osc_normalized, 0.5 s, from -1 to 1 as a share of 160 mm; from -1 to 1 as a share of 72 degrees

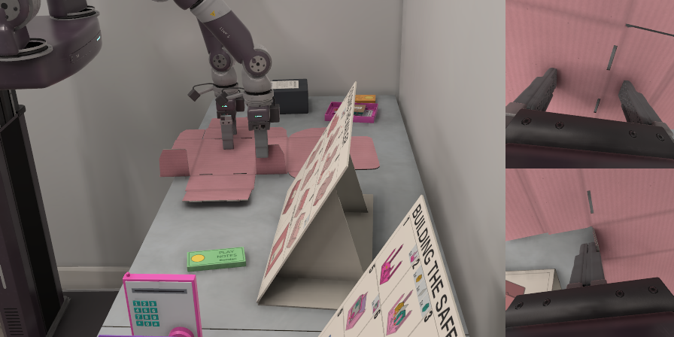R 561 -111 65, 1 0 -100, 1 100 0, 0. L 462 109 15, 1 0 -100, 0 100 0, 94. Base. Camera 646 -1506 666, -7 91 -42, 100 5 -5

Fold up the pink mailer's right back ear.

[0.004, 0.275, -0.267, 0.000, 0.000, 0.000, 0.89, 0.000, 0.000, 0.000, 0.000, 0.000, 0.000, -1.00, 0.000, 0.000, 0.000]
